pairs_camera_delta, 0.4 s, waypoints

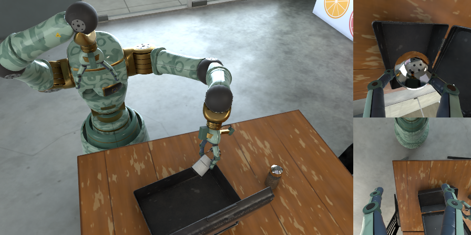R -202 -92 749, 0 69 72, 95 -23 22, 83, tips 0 -50 96, 0 49 97. L 80 114 765, -13 93 36, 43 37 -82, 31, tips 0 21 96, 0 -21 96. Camera 1509, 0 -70 -72

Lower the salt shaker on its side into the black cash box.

R: position x=+0 y=+0 z=+0 | L: position x=-49 y=+60 z=-27 rotation rx=-8.9 ry=-12.6 rz=+7.9 grip=-15 thumb thumb_x=+0 thumb_y=-21 thumb_z=-8 index index_x=+0 index_y=+30 index_z=-13
